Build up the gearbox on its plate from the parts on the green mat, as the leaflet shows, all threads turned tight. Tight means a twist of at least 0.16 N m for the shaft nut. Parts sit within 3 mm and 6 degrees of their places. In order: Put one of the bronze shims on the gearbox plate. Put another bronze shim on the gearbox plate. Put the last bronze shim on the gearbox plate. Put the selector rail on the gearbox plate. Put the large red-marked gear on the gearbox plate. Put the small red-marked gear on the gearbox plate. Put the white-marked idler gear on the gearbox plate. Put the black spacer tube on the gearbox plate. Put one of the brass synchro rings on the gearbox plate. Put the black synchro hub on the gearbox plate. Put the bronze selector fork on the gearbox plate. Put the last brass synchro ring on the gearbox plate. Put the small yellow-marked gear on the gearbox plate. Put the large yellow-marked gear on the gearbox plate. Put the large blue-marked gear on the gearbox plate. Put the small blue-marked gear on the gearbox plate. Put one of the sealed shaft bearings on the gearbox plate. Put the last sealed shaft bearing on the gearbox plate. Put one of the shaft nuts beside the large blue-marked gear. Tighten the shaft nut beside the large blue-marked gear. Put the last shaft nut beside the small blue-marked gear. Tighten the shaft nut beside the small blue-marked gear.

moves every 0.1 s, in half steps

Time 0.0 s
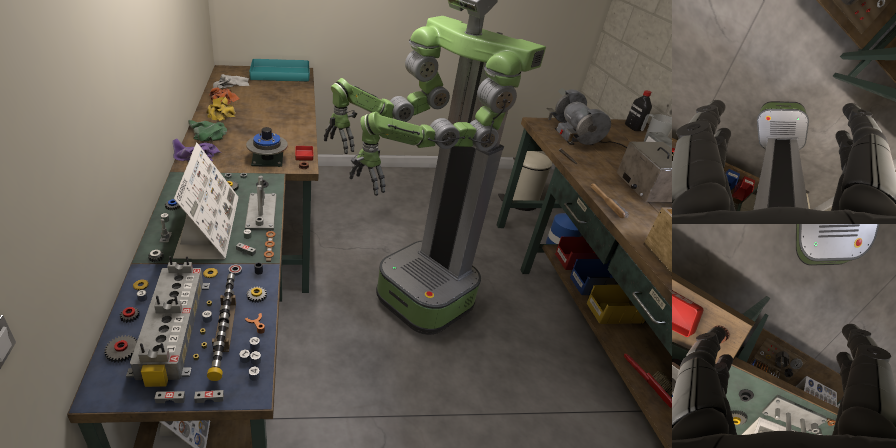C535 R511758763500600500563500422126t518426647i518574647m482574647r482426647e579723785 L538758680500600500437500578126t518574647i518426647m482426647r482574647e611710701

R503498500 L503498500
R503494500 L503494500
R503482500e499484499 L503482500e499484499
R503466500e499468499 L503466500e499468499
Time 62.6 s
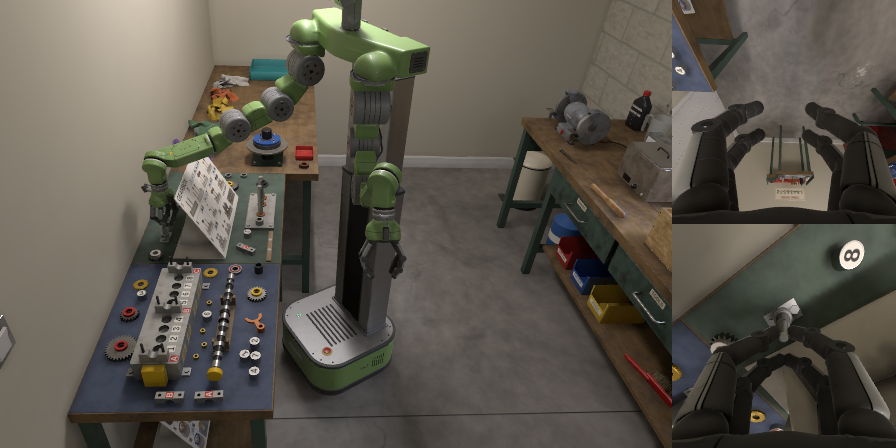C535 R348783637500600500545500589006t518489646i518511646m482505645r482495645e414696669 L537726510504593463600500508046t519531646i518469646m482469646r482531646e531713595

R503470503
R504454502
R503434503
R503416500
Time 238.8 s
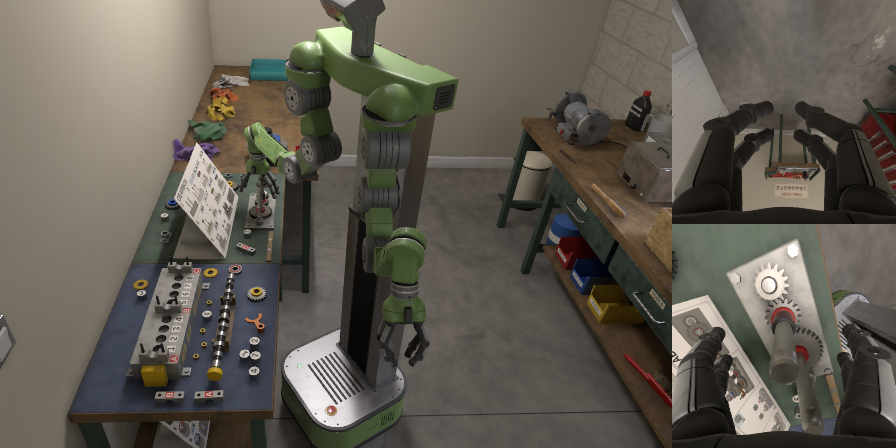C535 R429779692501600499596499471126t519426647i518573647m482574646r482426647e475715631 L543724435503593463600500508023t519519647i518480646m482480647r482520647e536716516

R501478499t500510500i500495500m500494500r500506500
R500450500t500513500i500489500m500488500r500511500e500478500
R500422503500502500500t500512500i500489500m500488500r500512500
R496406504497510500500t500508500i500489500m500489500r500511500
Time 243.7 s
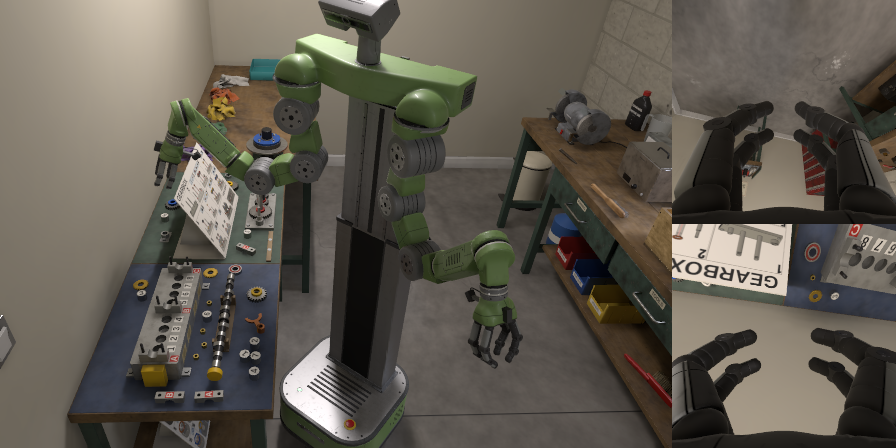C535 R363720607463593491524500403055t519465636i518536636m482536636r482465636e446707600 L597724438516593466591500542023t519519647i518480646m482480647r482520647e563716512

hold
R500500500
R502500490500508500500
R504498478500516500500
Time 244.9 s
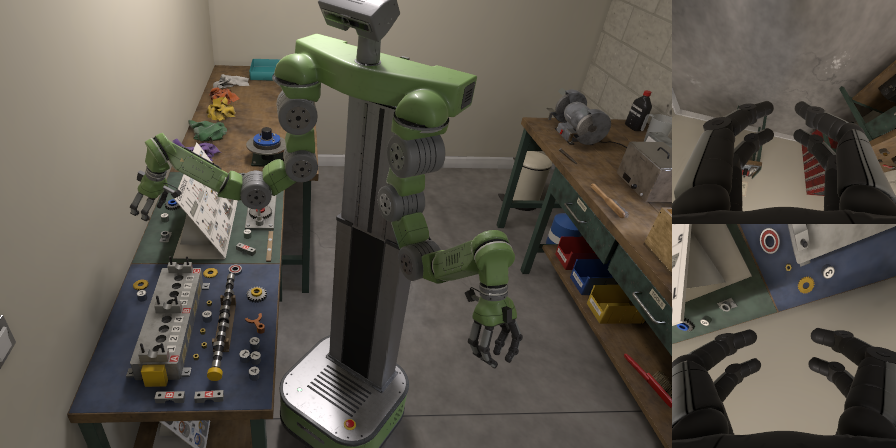C535 R354737583467594510472501404055t519465636i518536636m482536636r482465636e442713589 L597724438516593466591500542023t519519647i518480646m482480647r482520647e563716512

R461586460497522497500
R461590466497518497500
R463594474496514496500
R466596477496512496500
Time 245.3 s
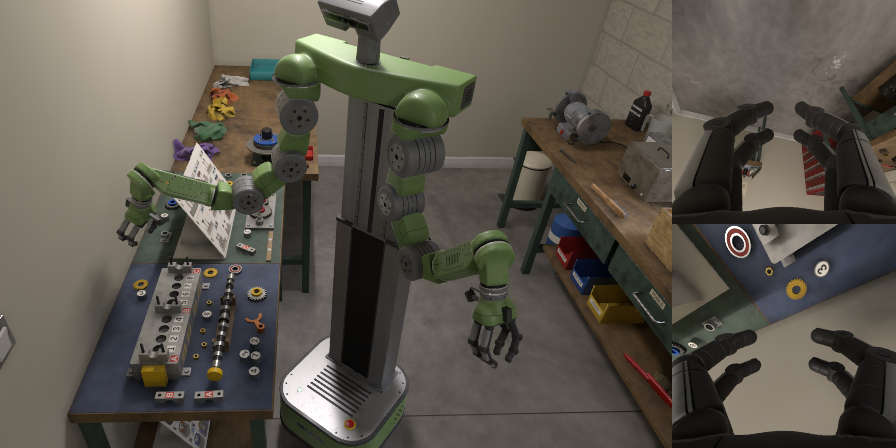C535 R346757576473595513460501409055t519465636i518536636m482536636r482465636e436716585 L597724438516593466591500542023t519519647i518480646m482480647r482520647e563716512

R468598483496508498500
R471598486497506500500
R476598489497504500500
R480594493497502500500
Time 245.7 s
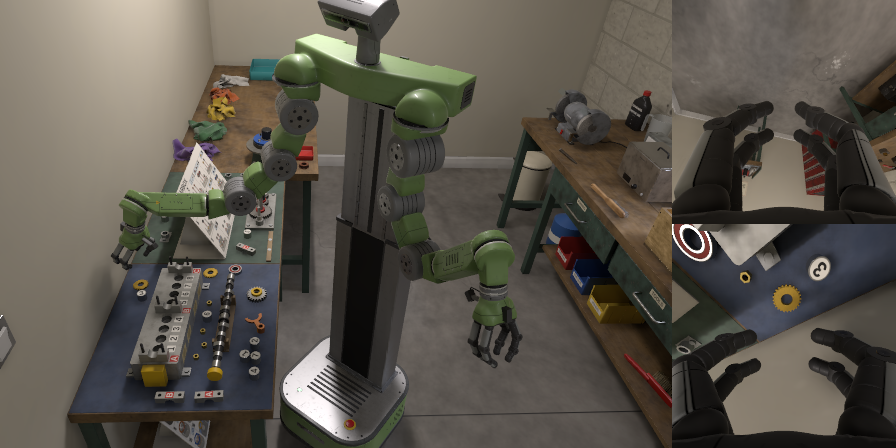C535 R339778572475596513455501411055t519465636i518536636m482536636r482465636e430716583 L597724438516593466591500542023t519519647i518480646m482480647r482520647e563716512

R490580498497502500500
R496558501
R500530503
R503508503
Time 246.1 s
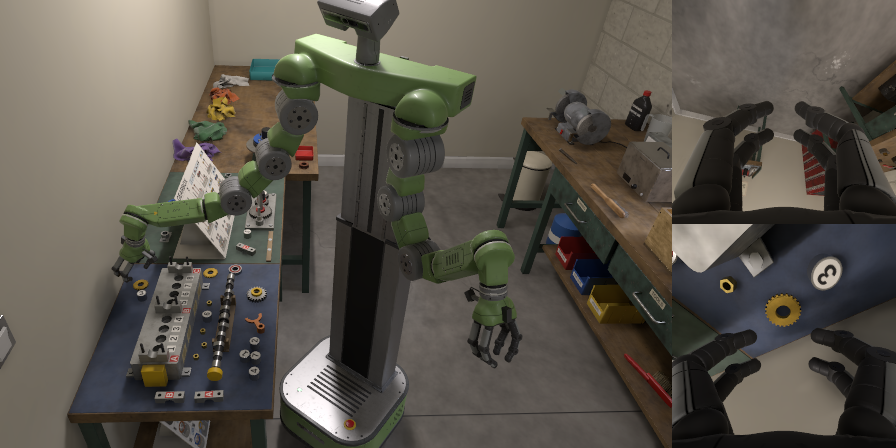C535 R338789572476596513455500411055t519465636i518536636m482536636r482465636e427715582 L597724438516593466591500542023t519519647i518480646m482480647r482520647e563716512

hold
hold
hold
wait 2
R500494503
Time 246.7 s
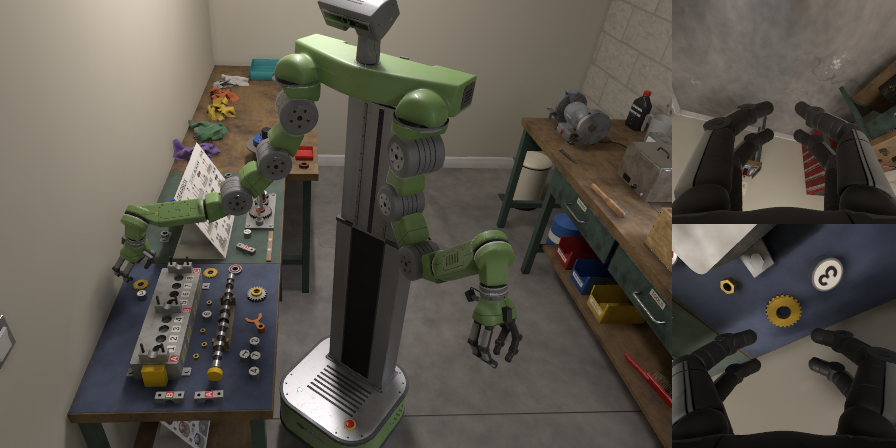C535 R338789572475596513455500411055t519465636i518536636m482536636r482465636e428715582 L597724438516593466591500542023t519519647i518480646m482480647r482520647e563716512

hold
R501496501
hold
hold
R500516500500492500500
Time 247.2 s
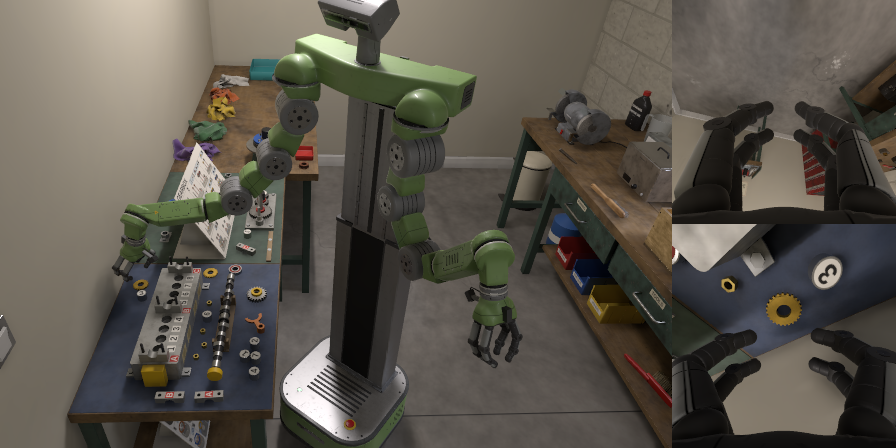C535 R338788572475596512455500411055t519465636i518536636m482536636r482465636e428715582 L597724438516593466591500542023t519519647i518480646m482480647r482520647e563716512

R499534499500482500500
R499546499500476500500
R499550499500476500500
R499544499500484500500
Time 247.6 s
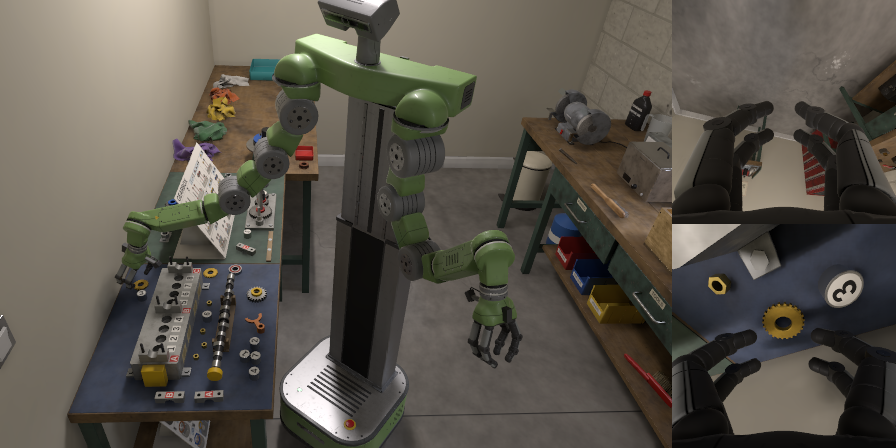C535 R338797571474596509469500405055t519465636i518536636m482536636r482465636e426715582 L597724438516593466591500542023t519519647i518480646m482480647r482520647e563716512

R500534500
R503518500
hold
hold
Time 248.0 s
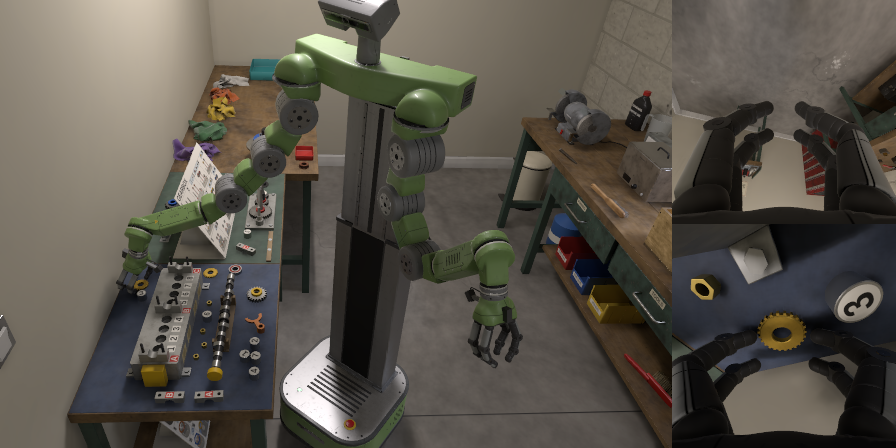C535 R337802571474596508472500404055t518465636i518535635m482536636r482465636e424713582 L597724438516593466591500542023t519519647i518480646m482480647r482520647e563716512

Rt500499500
Rt500501497i500497496m500497496r500502496
Rt500508495i500492495m500491495r500508495
Rt500512496i500488496m500488496r500511496
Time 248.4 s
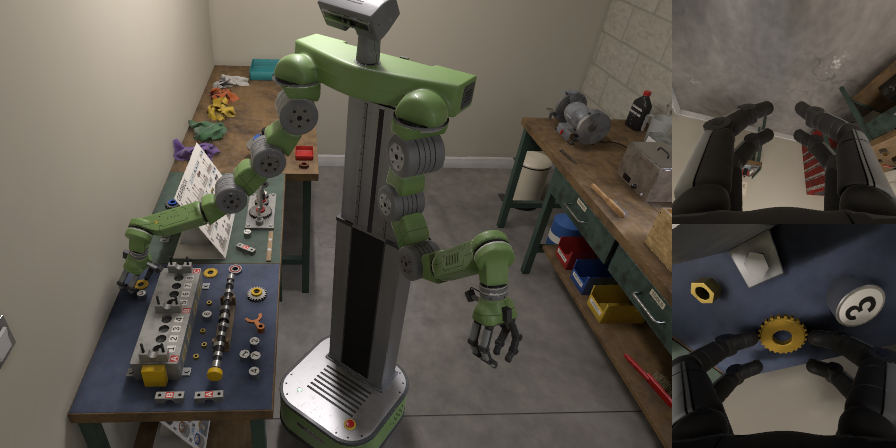C535 R338802571474596508471501404046t518469632i518531632m482531632r482469632e424714582 L597724438516593466591500542023t519519647i518480646m482480647r482520647e563716512

R501500501i500489498m500489498r500511498
Rt500495503i500502500m500494499r500506499
hold
Rt500500501i500497498m500496497r500504497
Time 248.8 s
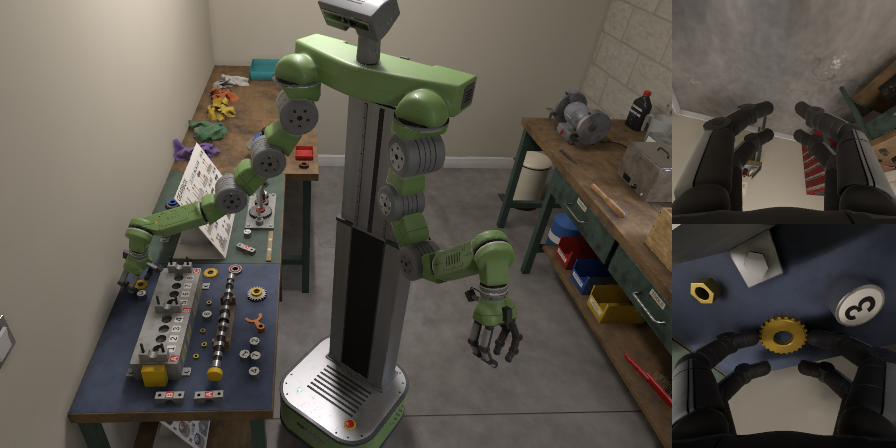C535 R338802571474596508471500404048t518467634i518531632m482523630r482477631e424714582 L597724438516593466591500542023t519519647i518480646m482480647r482520647e563716512

Rt500503499i500494497m500494498r500506498
Rt500505497i500493497m500494498r500506498
Rt500503496
Rt500503496m500498500
hold
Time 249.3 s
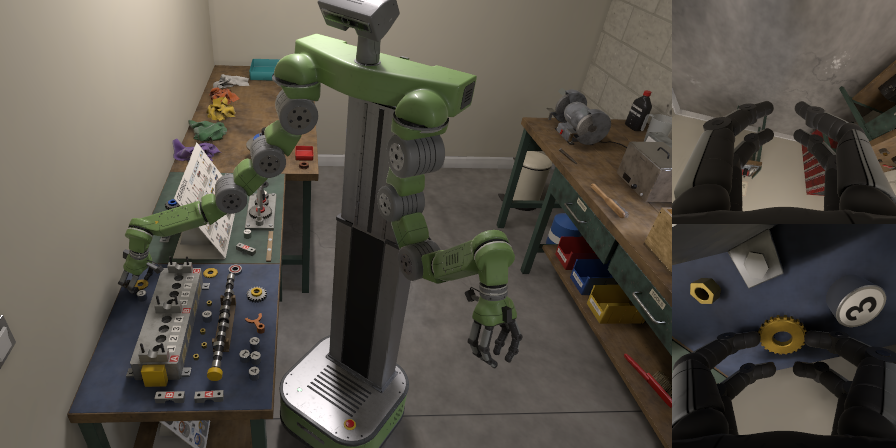C535 R338802571474596508471500404043t518469630i518528630m482517628r482483628e424714582 L597724438516593466591500542023t519519647i518480646m482480647r482520647e563716512

Rt500503499r500501500
hold
R501498501
R501494501i500494499m500499500r500501500
R501492501t500504499i500493498m500498499r500502499
R501486501t500505499i500492498m500497499r500503499
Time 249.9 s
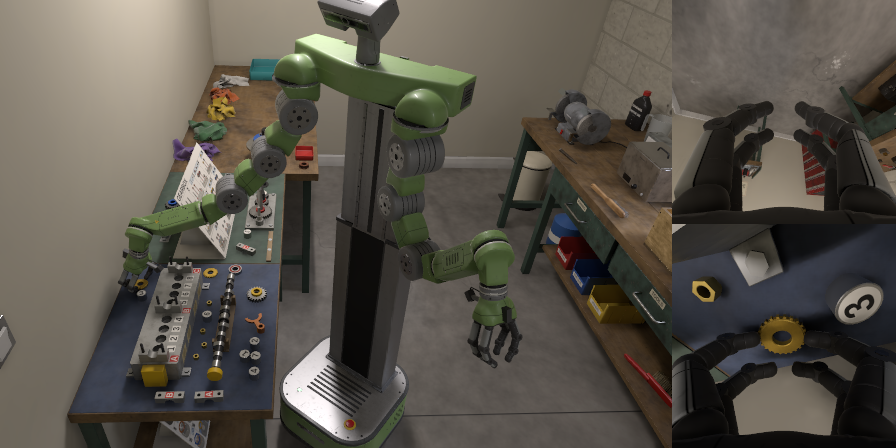C535 R338801571474596508471500404043t518469631i518528630m482515628r482485628e424714582 L597724438516593466591500542023t519519647i518480646m482480647r482520647e563716512

R501484501t500506498i500491497m500496499r500503499
R501486501t500507498m500496499r500503499
Ri500489496r500503499
Rt500508497i500488495m500497498r500504498
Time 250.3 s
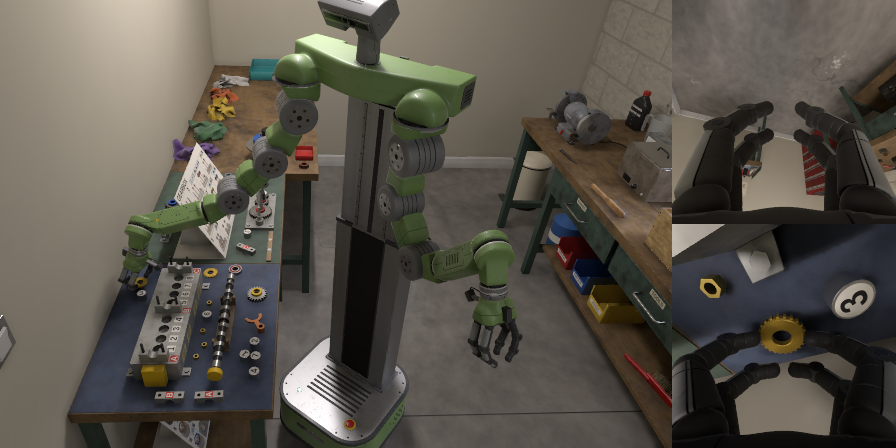C535 R338800571474596508471500404042t519469632i518528630m482511627r482488627e425715582 L597724438516593466591500542023t519519647i518480646m482480647r482520647e563716512

hold
Rt500510496i500486494m500497498r500503498
R501490501
R503478500t500511495i500485493m500497499r500503499
